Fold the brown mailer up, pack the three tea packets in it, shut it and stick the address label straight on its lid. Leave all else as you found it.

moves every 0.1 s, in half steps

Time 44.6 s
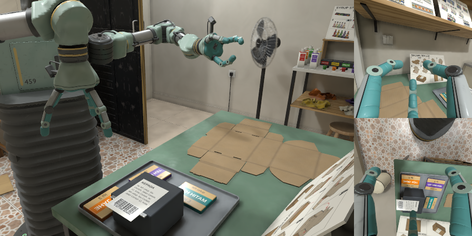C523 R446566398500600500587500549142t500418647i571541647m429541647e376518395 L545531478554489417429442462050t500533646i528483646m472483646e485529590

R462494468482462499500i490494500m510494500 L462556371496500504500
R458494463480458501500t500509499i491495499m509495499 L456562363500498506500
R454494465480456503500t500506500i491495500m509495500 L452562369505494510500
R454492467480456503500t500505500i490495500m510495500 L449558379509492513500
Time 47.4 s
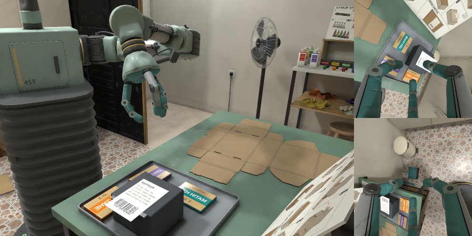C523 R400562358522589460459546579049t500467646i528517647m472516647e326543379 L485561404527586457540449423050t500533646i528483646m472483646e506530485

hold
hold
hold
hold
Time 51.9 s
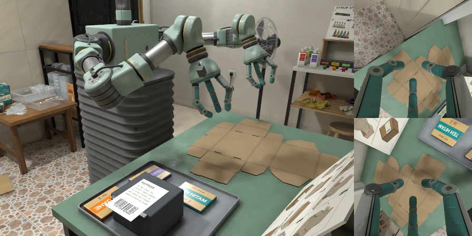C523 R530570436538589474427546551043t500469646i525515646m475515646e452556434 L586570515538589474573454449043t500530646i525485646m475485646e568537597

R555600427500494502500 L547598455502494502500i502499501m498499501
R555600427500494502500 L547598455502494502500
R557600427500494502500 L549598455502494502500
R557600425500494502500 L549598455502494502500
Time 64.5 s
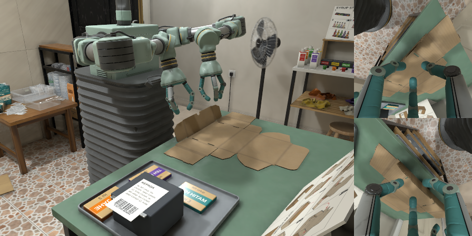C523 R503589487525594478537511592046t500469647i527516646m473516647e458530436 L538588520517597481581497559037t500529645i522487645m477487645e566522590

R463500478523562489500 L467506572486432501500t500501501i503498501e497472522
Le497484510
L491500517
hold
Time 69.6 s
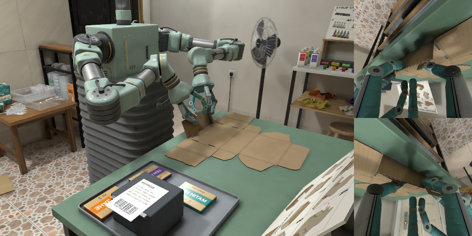C523 R519598494558581504534472590045t500470647i527515647m473516647e448567435 L530598508513581443576528558046t500531647i527484647m474485646e567550594

hold
L498498502
Li498500500
R495498492492492505500t500497500i501502501m499501500 L507498508508508495500t500503500i500499500m498499500
R488498473481476517500i502502501 L523498519523524487500
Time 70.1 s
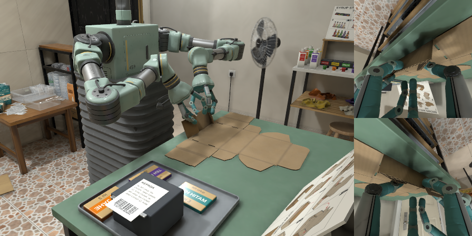C523 R519598493557582503532474591047t500468647i527516647m472516647e448566435 L530598509513582445578526557048t500532647i527483647m473484646e567550594

R477496456472464524500i502502500m499501500 L534496534531536482500t500503500i501499499
R463492448474460526500i501500500 L537492550533540484500
R455484449483462523500i501499499 L534484558527538492500i500501499
R451474453493468520500 L530474562522532499500i501501500
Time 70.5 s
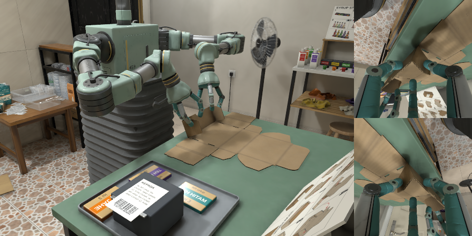C523 R513597485545589503515489598050t500466647i529517647m472517647e444559432 L536597516510589456590511543050t500534647i528483646m472484646e568542599

R456458459505478516500t500501500 L527460554515522509500t500499500
R468442464517490515500 L523442542511510521500
R489434455527508522500e469456484 L541436525512492531500
R514438431532526534500 L568438506522476539500
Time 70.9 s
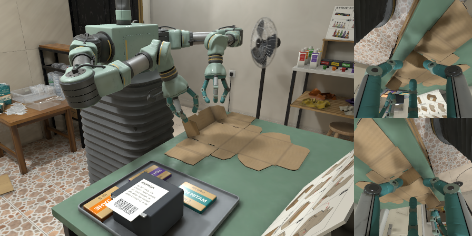C523 R509590479536593512513482598049t500467647i529516646m472517647e436552428 L541590523498593463590518541050t500533647i528483646m472484646e568536609

R534446410533538544500 L597446494531462544500
R547452395533544552500 L615452487539456547500
R542460408527538546500 L599460488536460540500
R526472439516526529500 L565472492
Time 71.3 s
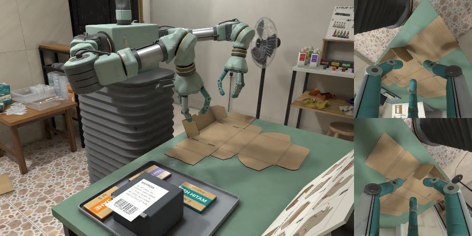C523 R515583464515596523539473588049t500467647i529516646m472517647e440542428 L557583521482596479573527563050t500533647i528483646m472484646e568529605

R510484471507514514500 L528484498511486513500
hold
hold
hold
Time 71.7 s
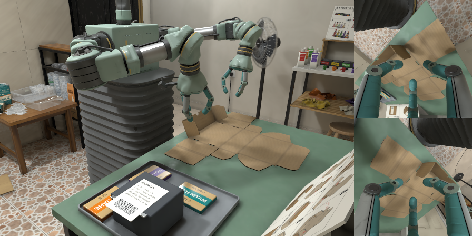C523 R515582462512596524543473586049t500467647i529516646m472517647e442540429 L559582521480596481570528566050t500533647i528483646m472484646e567527603

R500498502
L500498500t500502501i502499501m498499501
Lt500514504i512493504m488493504
Lt500530504i527484504m473484504
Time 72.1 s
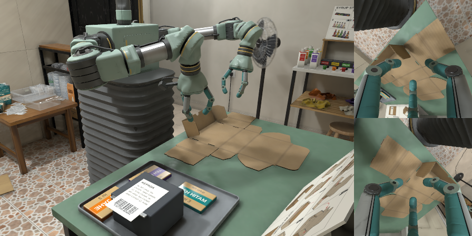C523 R515582462512596524543473586049t500467647i529516646m472517647e442540429 L559582521480596481570527566058t500538649i532481648m468482648e567527603

Lt500538500i536480500m464479500
Lt500531496i530483496m470483496
Lt500520495
Lt500510497m493496497
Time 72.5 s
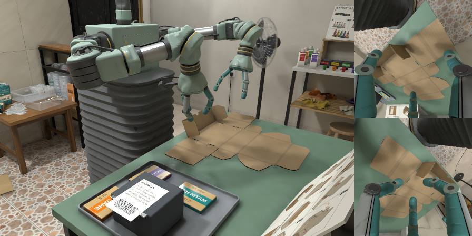C523 R515582462512596524543473586049t500467647i529516646m472517647e442540429 L559582521480596481570527566142t500580647i569460647m431460647e567527603

hold
Lt500501500
Lt500499500
Rt500497501i502502501m498501501
Rt500486504i512507504m488507504
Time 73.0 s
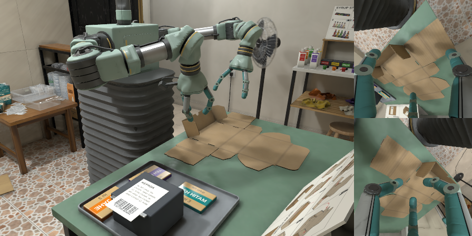C523 R515582462512596524543473586050t500467647i529516646m472517647e442540429 L559582521480596481570527566142t500582646i571459647m429459647e567527603

Rt500470504i527516504m473516504
Rt500463500i535521499m464520499
Rt500468497i530517496m470517496
Rt500480496
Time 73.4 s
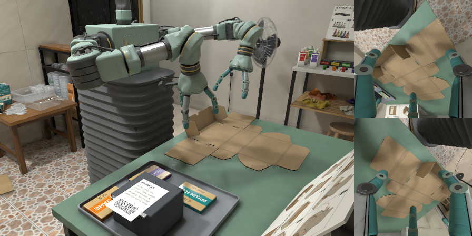C523 R515582462512596524543473586130t500427649i564537649m436537649e442540429 L559582521480596481570527566142t500582646i571459647m429459647e567527603

Rt500489497
hold
Rt500499499
R508504493500502500500t500513500i493496500m507496500 L508502495500498500500t500491500i492504500m508504500
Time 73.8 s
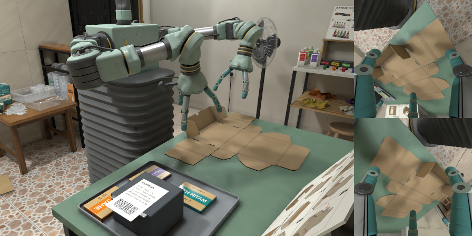C523 R515582462512596524543473586142t500417647i571541647m430541647e442540429 L559582521480596481570527566142t500582646i571459646m429459647e567527603

R529512478496508502500i490494500m510494500 L529512480502492496500t500487500i489506500m511506500
R548522465494512504500t500511499i491495499m509495499 L548520467504488494500t500489500i490506500m510506500
R561526456492516505500t500507499i491495499m508495499 L561526458506484494500t500492500i491506500m509506500
R563528452492516505500t500506500i490495500m509495500 L565528456508484493500t500494500i490506500m510506500
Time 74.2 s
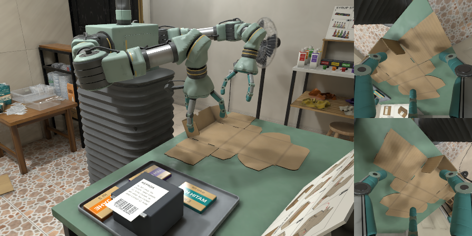C523 R521585457512597522548475584119t500432646i559534647m441534647e447541430 L565585517483597482567525570118t500568647i558467647m442467647e567528598

R565528450490518503500t500505500i489494500m510494500 L565528456508484493500t500495500i490506500m510505500
R561530454490516503500t500505500i489494500m510494500 L563528458508484493500t500495500i490505500m510505500
R555530457492516503500t500506500i490494500m509495500 L556528461506484492500t500493500i490506500m510506500
R542532467494512504500t500508500i490494500m510494500 L544532469504488494500t500492500i490506500m510506500
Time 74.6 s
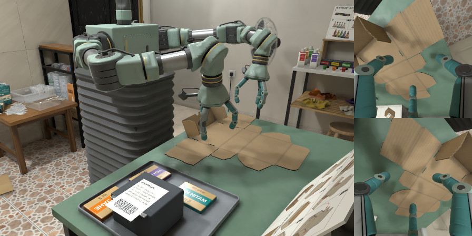C523 R531590450510598516556481581095t500440646i546527647m453527647e455542434 L576590510487598485561519577094t500560647i546474647m454473647e567530588

R527536480t500508500i490494496m510494498 L527538482502492496500t500491499i490506496m510506496
R512540493496504500500t500509500i490494492m510494494 L513540491t500491500i490506492m510506492
R502542498t500509500i489494488m510494489 L502542498t500491500i489506487m511506487
R498542502t500510499i491495490m511494488 L498542500t500489496i491505490m509505490
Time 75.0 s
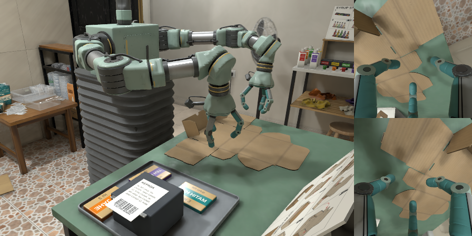C523 R535595447510598514559483579070t500449646i534519641m465520643e458545436 L579595507489598486559518579069t500550647i533481641m467481641e566534584

R498540502t500512493i496498494m504498494 L498540502t500488492i496502494m504502494
R498542502t500512489i498499497m503498496 L498542502t500488489i498501498m502501498
R498542502t500511489i501500500m499500500 L498542502t500489493i497502498m503502498
R498536502t500511497i492495496m509495495 L498536502t500488497i487507493m513508493
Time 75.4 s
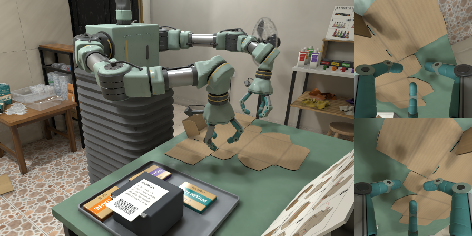C523 R535602447510599514559483579049t500465638i527516632m472516633e458550436 L579602507489598486559518579048t500534637i527485633m473484633e566538584

Rt500497503i499499500m501500499 Lt500502500i500500501m500501500
Rt500498500 Lt500502497i504498502m496498502
Rt500502496i497498499m503498499 Lt500502497
R498498502t500512494i487493493m513492493 Lm497498501
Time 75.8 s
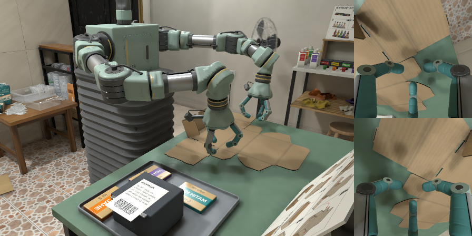C523 R535606447510599514559483579043t500468635i524514632m475514632e458552437 L579606507489598486559518579044t500531633i525485632m474486632e566540584

Rt500501498i502501501m498501501
Rt500497499
hold
hold
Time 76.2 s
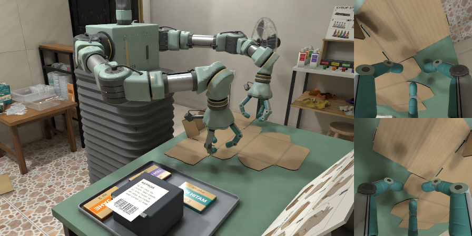C523 R535606447510599514559483579042t500470632i525514632m475514632e458552437 L579606507489598486559518579045t500530633i526485633m474485632e566540584

R498512502 L496512498
R500524502 L494524494
R500536502 L493534490
R502536502 L495536490
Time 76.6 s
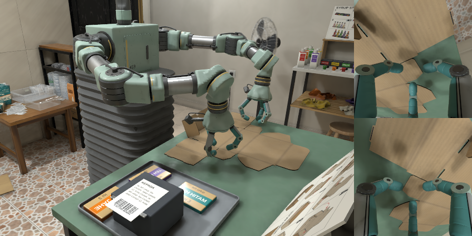C523 R535609447510599514559483579045t500469632i526515633m473515633e458554437 L579609506489598486559518579045t500530633i526485633m474485632e566542582

R502532506 L495532492
R504524506 L492526494
R502514506
R502506508 L492506496
